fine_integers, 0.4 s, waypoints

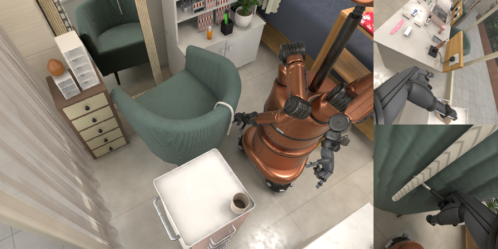R 296 -182 544, -5 -7 -100, 10 -99 6, 0, tips 12 30 105, 19 38 44, 4 37 42, -10 36 44. L 438 387 1049, 98 4 -20, 17 -71 68, 61, tips 13 11 103, 13 -89 104, 5 -36 62, -8 -34 56. Camera 1000 491 1971, -25 -49 -84, -87 49 -3
29572,-18179,54377,30717,1529,-751,0,1230,3004,10506,1879,3776,4448,424,3665,4208,-1011,3636,4374,43765,38708,104913,19654,8438,16253,6090,1298,1058,10314,1275,-8944,10365,475,-3640,6228,-842,-3400,5554

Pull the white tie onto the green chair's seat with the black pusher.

29925,-18070,54248,30711,1566,-714,35,1213,3070,10494,1893,3894,4395,424,3801,4199,-1021,3723,4310,43792,38639,104906,19654,8435,16252,6105,1299,1089,10363,1288,-8849,10383,571,-3560,6173,-843,-3400,5564
